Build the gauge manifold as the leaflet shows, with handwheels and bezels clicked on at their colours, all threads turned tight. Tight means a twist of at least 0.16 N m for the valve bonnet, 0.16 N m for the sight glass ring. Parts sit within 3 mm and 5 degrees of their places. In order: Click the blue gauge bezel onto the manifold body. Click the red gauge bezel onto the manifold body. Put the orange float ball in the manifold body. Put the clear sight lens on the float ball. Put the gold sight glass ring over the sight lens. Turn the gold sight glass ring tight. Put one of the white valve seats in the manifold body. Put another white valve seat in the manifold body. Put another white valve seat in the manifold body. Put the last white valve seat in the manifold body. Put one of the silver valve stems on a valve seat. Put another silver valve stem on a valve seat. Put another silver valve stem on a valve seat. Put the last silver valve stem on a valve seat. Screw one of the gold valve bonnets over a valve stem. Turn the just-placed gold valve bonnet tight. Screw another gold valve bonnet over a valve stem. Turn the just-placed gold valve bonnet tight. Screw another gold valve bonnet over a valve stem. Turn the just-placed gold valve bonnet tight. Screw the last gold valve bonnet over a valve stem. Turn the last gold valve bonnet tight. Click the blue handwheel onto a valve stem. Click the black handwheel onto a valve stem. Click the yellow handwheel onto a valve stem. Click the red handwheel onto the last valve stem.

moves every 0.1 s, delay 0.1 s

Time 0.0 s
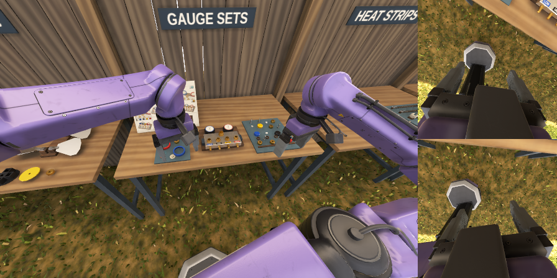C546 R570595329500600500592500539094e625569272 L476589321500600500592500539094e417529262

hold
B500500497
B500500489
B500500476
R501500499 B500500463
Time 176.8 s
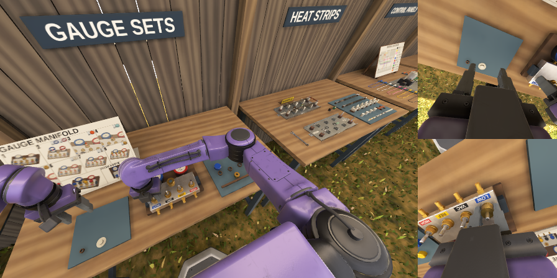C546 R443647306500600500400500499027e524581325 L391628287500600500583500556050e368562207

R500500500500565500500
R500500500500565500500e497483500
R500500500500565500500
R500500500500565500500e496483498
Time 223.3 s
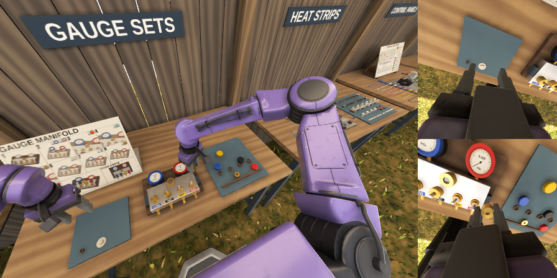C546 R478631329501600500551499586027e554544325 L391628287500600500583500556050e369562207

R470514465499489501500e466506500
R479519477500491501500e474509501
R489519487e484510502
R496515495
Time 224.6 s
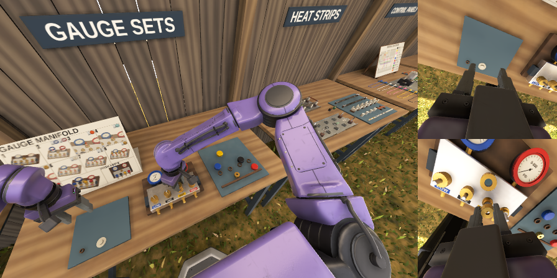C546 R467641317500600500538500592027e542548326 L391627287500600500583500556050e369562207

R500511501
R500508501
R500506500500499500500
hold
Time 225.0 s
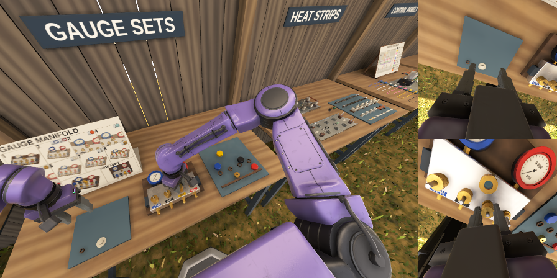C546 R467645317500600500538500592027e541550326 L392628287500600500583500556050e369562207

hold
R500500500
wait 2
R501501500
R501503500
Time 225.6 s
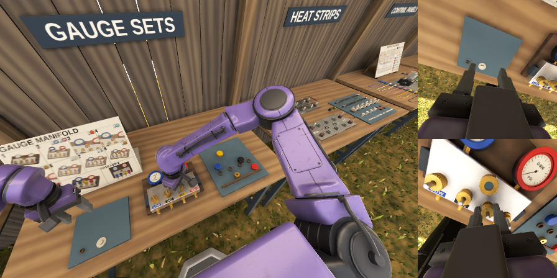C546 R467645317500600500538500593027e541550326 L391628287500600500583500556050e369562207

hold
R500503500500504500500
R500503500500520500500e497497498
R500502500500538500500
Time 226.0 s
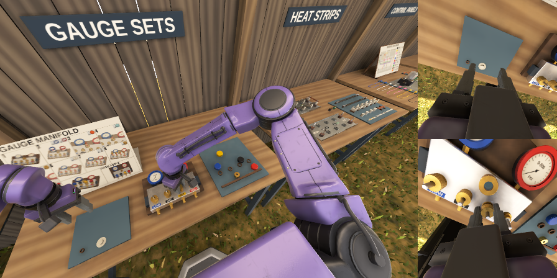C546 R467646318500600500543500590027e540550326 L391627287500600500583500556050e368562207

R500502500500551500500e491485492
R500502500500556500500
R500502500500558500500e488482489
R500502500500558500500
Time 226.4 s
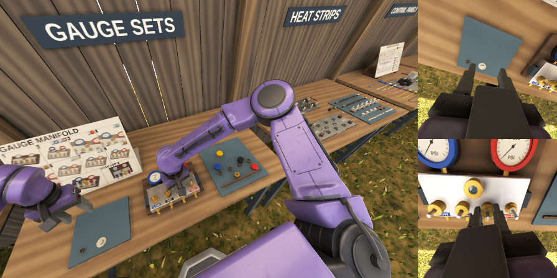C546 R467646318500600500588500547027e536544323 L391628287500600500583500556050e368562207

R500502500500558500500
R500502500500558500500e485482484
R500502500500558500500
R500501500500557500500
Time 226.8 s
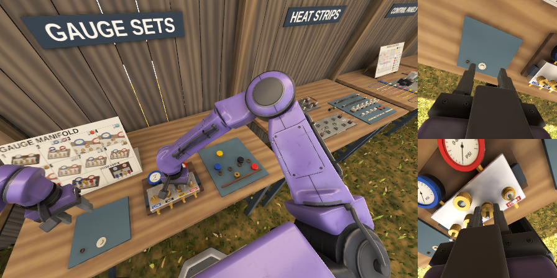C546 R467646318500600500598500479027e532537317 L391627287500600500583500556050e368562207

R500501500500557500500e483483481
R500501500500554500500
R500501500500539500500
hold
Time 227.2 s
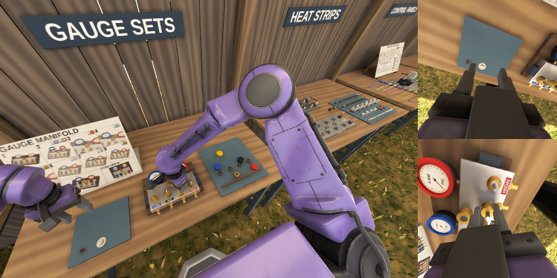C546 R467646317500600500566500425027e526532311 L391628287500600500583500556050e369562207

hold
hold
R500501500500500500510
R500501500500500500509
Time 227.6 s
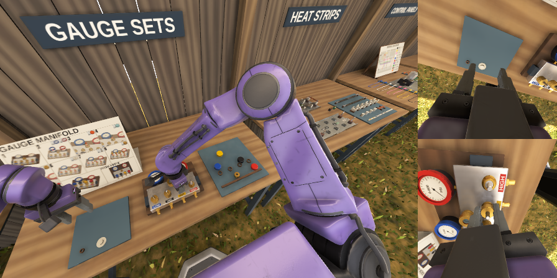C546 R467646317500600500562500422036e526531310 L391628287500600500583500556050e369562207

hold
hold
R501500500500496500500
R501500500500477500500e509507510
R500500500500455500500
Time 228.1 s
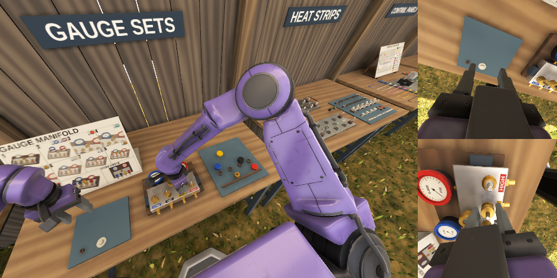C546 R467647317500600500564500423036e526532311 L391628287500600500583500556050e369562207

R500500500500439500500e519520523
R500500500500434500500
R501500500500433500500e520523522
R500500500500432500500
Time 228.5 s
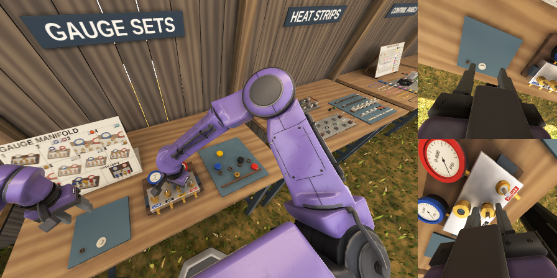C546 R467646317500600500599500483036e533538318 L391627287500600500583500556050e369562207

R500500500500432500500e517525519
R500499500500433500500
R500500500500433500500e515525515
R500500500500433500500
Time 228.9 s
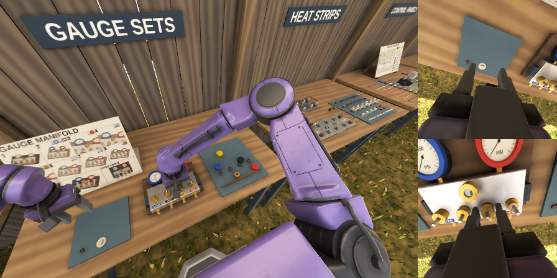C546 R467646317500600500579500561036e538547324 L391628287500600500583500556050e369562207

R500500500500433500500e512525512
R500499500500433500500
R500500500500433500500e510523509
R500500500500432500500
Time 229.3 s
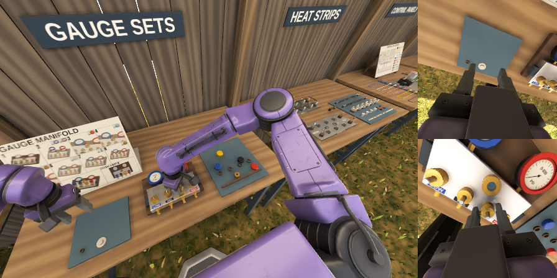C546 R467646317500600500510500600036e542555328 L391628287500600500583500556050e369562207

R500500500500432500500e509523507
R500500499500432500500
R500501499500433500500e507521505
R501501500500433500500
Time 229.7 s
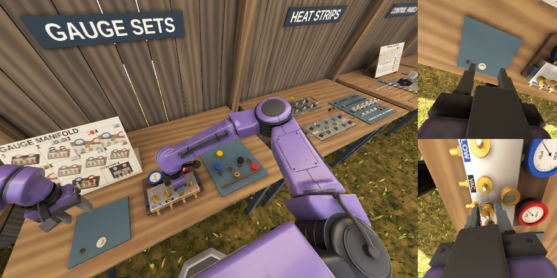C546 R467646317500600500433500575036e545562330 L391628287500600500583500556050e369562207

R500500500500433500500e508522504
R500500500500433500500
R500500500500433500500e507522503
R500500500500432500500 Le500502500
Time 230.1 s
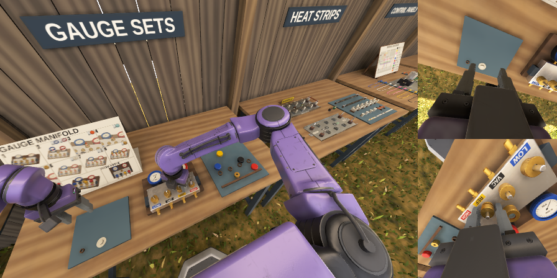C546 R467646317500600500400500503036e547570331 L391628287500600500583500556050e369562207

R500500500500432501500
R500500500500432500500
R500499500500433500500e503515500
R500500500500433500500
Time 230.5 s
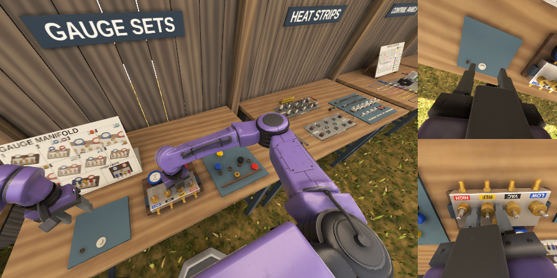C546 R467646317500600500430500429036e549575331 L391627287500600500583500556050e369562207

R500500500500433500500e505517500
R500500500500436500500
R500500499500455500500
R500500500500477500500
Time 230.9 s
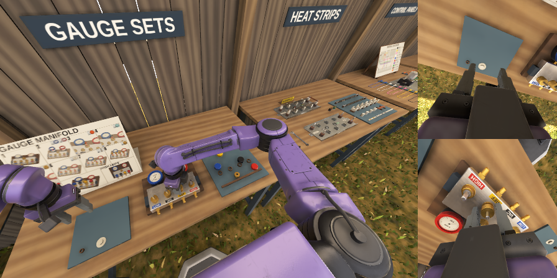C546 R467646317500600500502500400036e549580331 L391627287500600500583500556050e369562207

hold
hold
hold
R500500500500500500464
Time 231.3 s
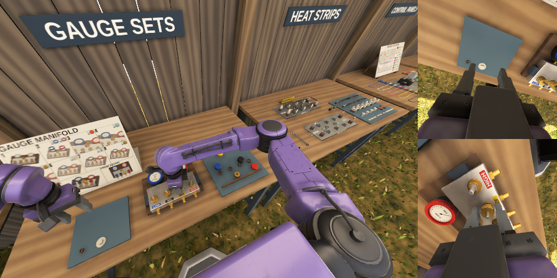C546 R467646317500600500513500401036e549580331 L391627287500600500583500556050e369562207

hold
hold
hold
R500500500500513500500e501500500
R500500500500534500500
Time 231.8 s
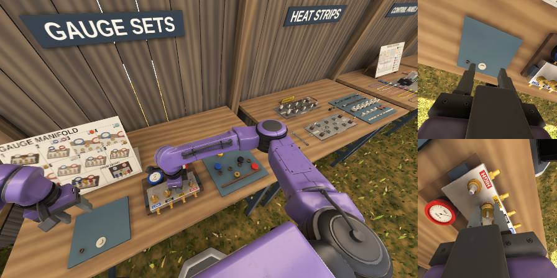C546 R467646317500600500511500401027e549580331 L391627287500600500583500556050e369562207

R500500500500555500500e498490500
R500500500500565500500 Le500500500
R500500500500567500500
R500500500500567500500
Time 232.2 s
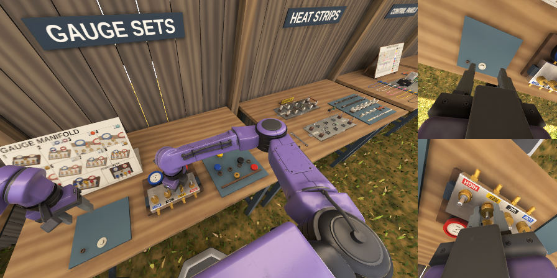C546 R467647318500600500444500417027e549577332 L391628287500600500583500556050e368562207

R500500500500567500500e498481500
R500500500500568500500
R500500500500568500500e497483499
R500500500500568500500
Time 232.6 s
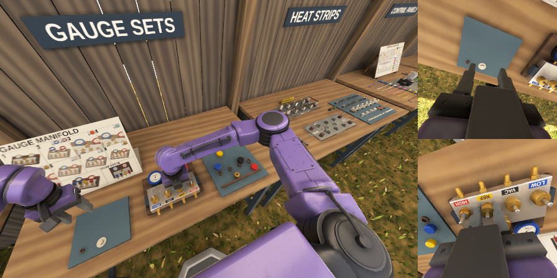C546 R467647317500600500401500485027e547570331 L391628287500600500583500556050e368562207

R500500500500567500500e496483498
R500500500500567500500
R500500500500568500500e493480496
R500500500500568500500e494481496
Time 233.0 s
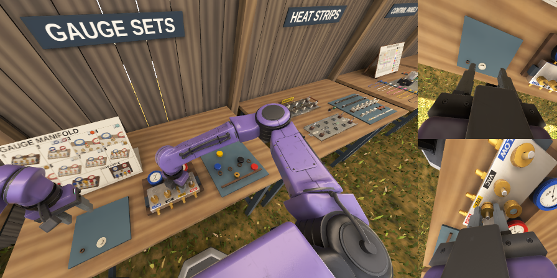C546 R467647317500600500421500562027e545563330 L391628287500600500583500556050e368562207

R500500500500568500500
R500500500500567500500e492480494
R500500500500567500500
R500500500500567500500e492480493
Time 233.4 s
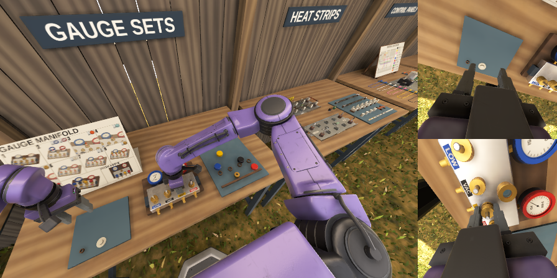C546 R467646317500600500491500600027e543556328 L391627287500600500583500556050e368562207

R500500500500568500500
R500500500500568499500e489479491
R500500500500568499500
R500500500500567500500e487478488
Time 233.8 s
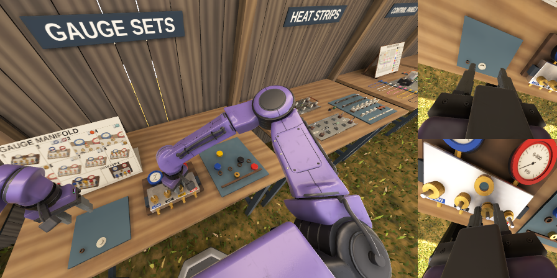C546 R467647317500600500567500574027e539548325 L391628287500600500583500556050e368562207

R500500500500567500500
R500500500500567500500e486478485
R500500500500568500500
R500500500500568500500e484479481
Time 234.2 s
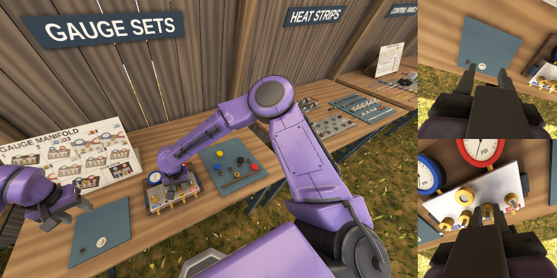C546 R467647317500600500600500501027e534540320 L391628287500600500583500556050e368562207

R500500500500568500500
R500500500500567499500e482481479
R500500500500555499500
R500500500500533499500
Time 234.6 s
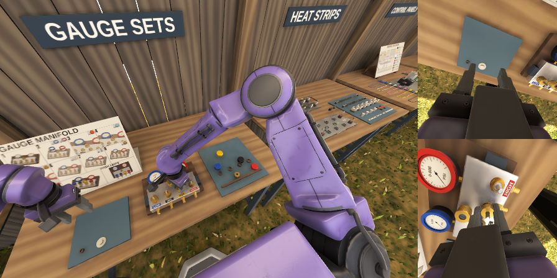C546 R467647317500600500571500430027e528533313 L391627287500600500583500556050e369562207

hold
hold
R500500500500500500500
hold
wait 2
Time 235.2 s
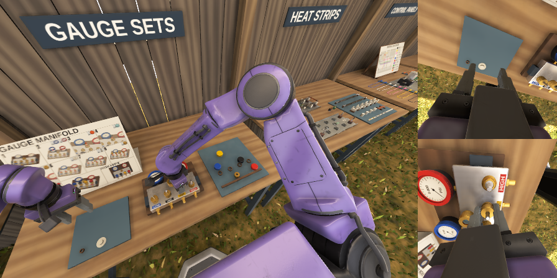C546 R467647317500600500562500422027e526532311 L391628287500600500583500556050e369562207

R500500500500500500510
R500500500500500500509
hold
hold
R501500500500488500500
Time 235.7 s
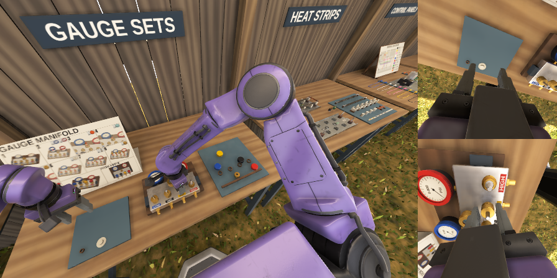C546 R467647317500600500562500422036e526532311 L392628287500600500583500556050e369562207

R501500500500466500500e511510513
R501500500500446500500
R500500500500435500500e520522524
R500500500500433500500
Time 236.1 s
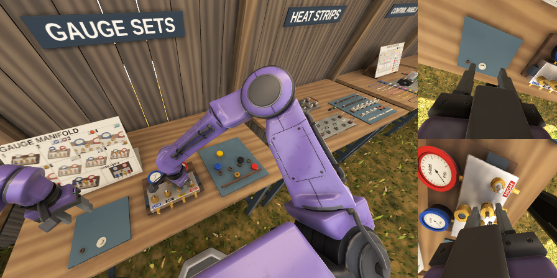C546 R467647317500600500593500464036e531536316 L391628287500600500583500556050e369562207

R500500500500433500500e519525521
R500500500500433500500
R500500500500433500500e516525517
R500500500500432500500
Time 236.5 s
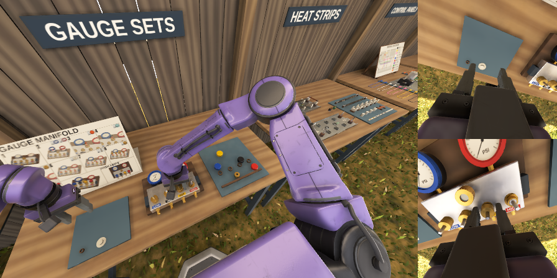C546 R467646317500600500590500543036e537544323 L392627287500600500583500556050e369562207

R500500500500432500500e513526514
R500500500500433500500
R500500500500433500500e511524510
R500500500500433500500
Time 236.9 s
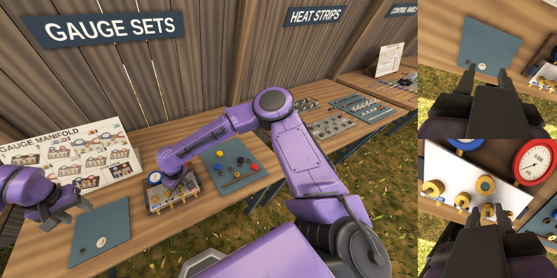C546 R467646317500600500530500595036e541553327 L391628287500600500583500556050e369562207

R501501500500433500500e510523508
R500500500500433500500
R501500500500432500500e508522506
R500500500500432500500
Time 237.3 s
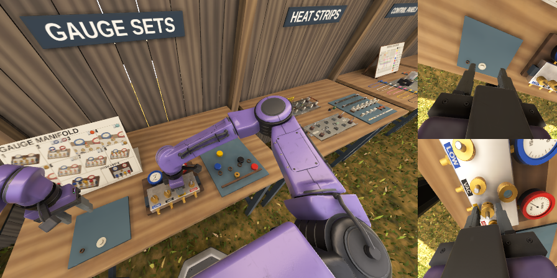C546 R467646317500600500451500587036e544560330 L391628287500600500583500556050e368562207

R500500500500432500500e508523505
R500500499500433500500
R500500500500433500500e506520503
R500501500500433500500
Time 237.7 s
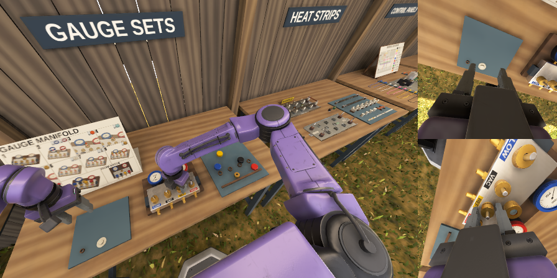C546 R468647317500600500403500523036e547568331 L391628287500600500583500556050e369562207

R500500500500433501500e506521502
R500500500500432501500
R501500500500432500500e504518501
R500501500500432500500
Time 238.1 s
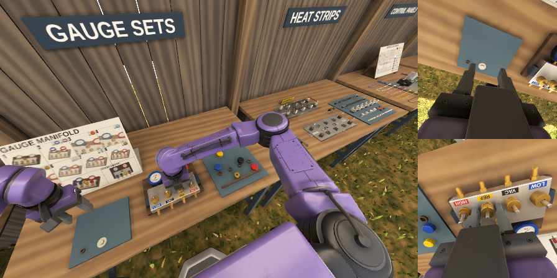C546 R467648317500600500417500444036e548575331 L391629287500600500583500556050e368562207

R500500499500433500500e504519500
R499499500500433500500
R500500499500433500500e503520499
R500500500500445500500
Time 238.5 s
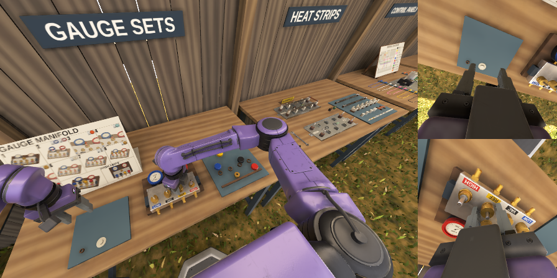C546 R467646317500600500484500401036e549579331 L392627287500600500583500556050e369562207

R501500500500466500500
hold
hold
hold
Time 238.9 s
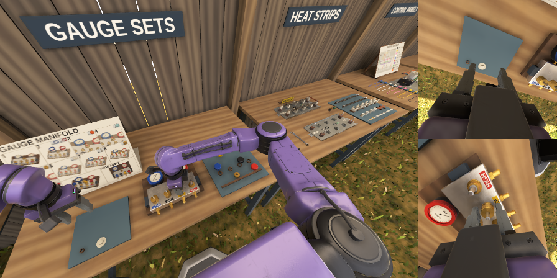C546 R468646317500600500514500401036e550582331 L391628287500600500583500556050e369562207

R500500500500501500464
hold
hold
hold
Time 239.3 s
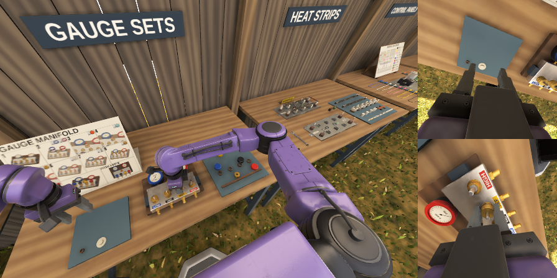C546 R467646317500600500513500401027e550582331 L391628287500600500583500556050e369562207

R500500500500504500500
R500500500500523500500
R500500500500544500500e500489501
R500500500500561500500
R500500500500566500500e498485501
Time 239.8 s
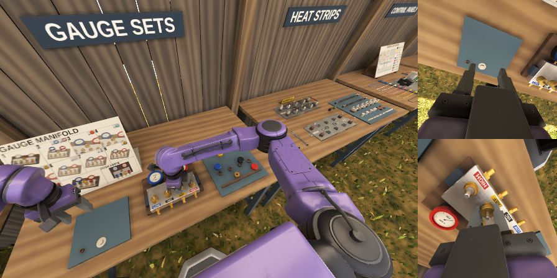C546 R467646318500600500481500402027e549579331 L391628287500600500583500556050e368562207

R500500500500567500500
R500500500500567500500e498486500
R500500500500567500500
R500500500500568500500e495486499
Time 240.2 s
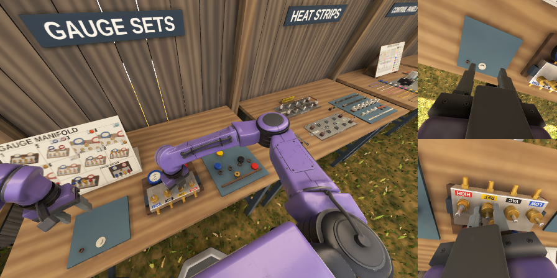C546 R467646317500600500416500446027e548572331 L392627287500600500583500556050e369561207

R500500500500568500500
R500500500500568500500e495483498
R500500500500567500500
R500500500500567500500e494482497
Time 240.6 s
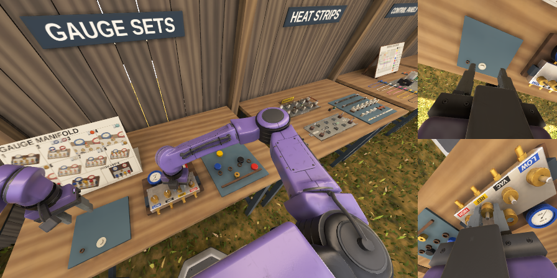C546 R467647317500600500403500525027e547566331 L391628287500600500583500556050e369562207

R501500500500567500500
R501500500500568500500e494482496
R501500500500567499500
R501500500500567499500e493482495
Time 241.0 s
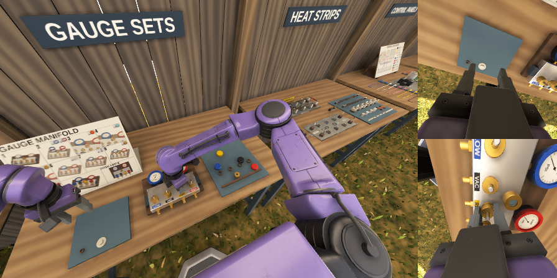C546 R467647317500600500452500588027e544559329 L392628287500600500583500556050e369562207

R501500500500567499500
R501500500500568500500e491480493
R501500500500568500500
R501500500500567500500e489478490
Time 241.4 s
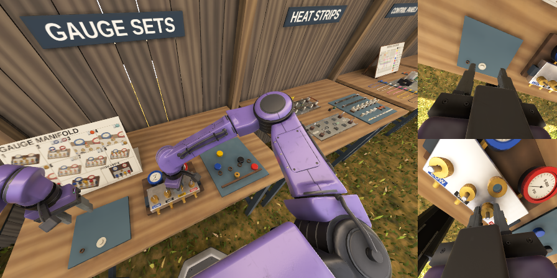C546 R467647317500600500532500595027e541552327 L392628287500600500583500556050e369562207

R501500500500567499500
R501500500500567499500e487479488
R501500499500568500500
R501500499500568500500e486479485
